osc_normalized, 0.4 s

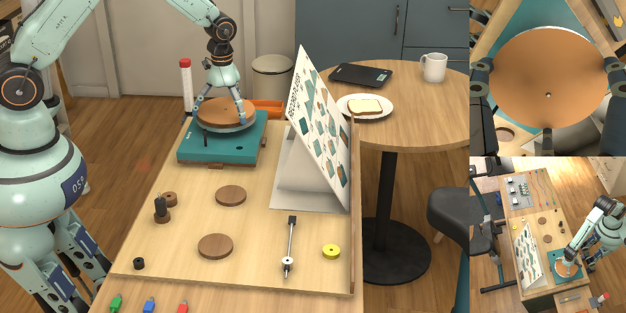R 451 258 101, 0 0 -100, 97 25 0, 142, tips 0 -87 143, 77 45 142, -78 45 142. Base. Camera 760 -1206 869, -16 83 -53, 99 16 -5

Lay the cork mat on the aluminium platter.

[0.000, 0.000, -0.037, 0.000, 0.000, 0.000, -1.00, 0.000, 0.000, 0.000, 0.000, 0.000, 0.000, 0.000, 0.000, 0.000, 0.000, 0.000, 0.000]
